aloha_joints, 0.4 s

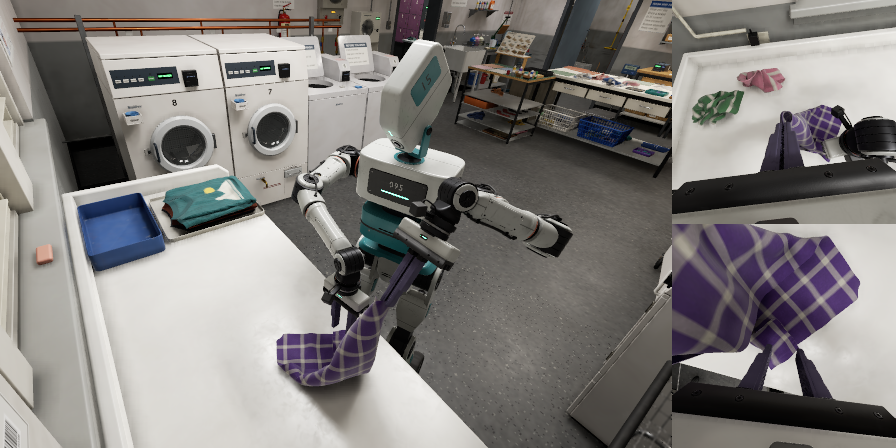R joints 95 -3 -103 58 -78 81 73, 521 45 898, 0 0 -100, -22 -98 0, 44. L joints 109 42 -78 88 -92 84 28, 603 190 1181, 54 -20 -82, -34 -94 1, 3. Torso joints 353. Base. Camera 1124 344 1731, -71 -41 -57, -53 85 6
[1.906, 0.741, -1.359, 1.533, -1.606, 1.465, 0.485, 0.02, 1.657, -0.060, -1.805, 1.018, -1.367, 1.419, 1.275, 0.34, 0.353, 0.000, 0.000, 0.000]

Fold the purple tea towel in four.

[1.900, 0.685, -1.358, 1.493, -1.606, 1.456, 0.471, 0.03, 1.666, 0.003, -1.810, 1.091, -1.373, 1.406, 1.315, 0.34, 0.353, 0.001, 0.000, 0.014]
